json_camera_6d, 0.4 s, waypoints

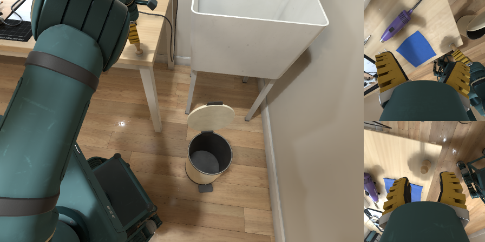R -174 -321 632, -1 31 95, 20 93 -30, 56. L -242 -541 588, -3 47 88, 62 70 -36, 87. Camera 1281, 3 -47 -88
{"right": {"position": [-0.174, -0.321, 0.632], "rotation": [0.979, -0.191, 0.074, 0.204, 0.931, -0.302], "gripper": 0.056}, "left": {"position": [-0.242, -0.541, 0.588], "rotation": [0.785, -0.535, 0.312, 0.619, 0.700, -0.357], "gripper": 0.087}}

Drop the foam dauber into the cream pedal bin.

{"right": {"position": [-0.179, -0.302, 0.693], "rotation": [0.979, -0.189, 0.076, 0.204, 0.930, -0.306], "gripper": 0.016}, "left": {"position": [-0.241, -0.541, 0.589], "rotation": [0.785, -0.535, 0.313, 0.619, 0.700, -0.357], "gripper": 0.087}}
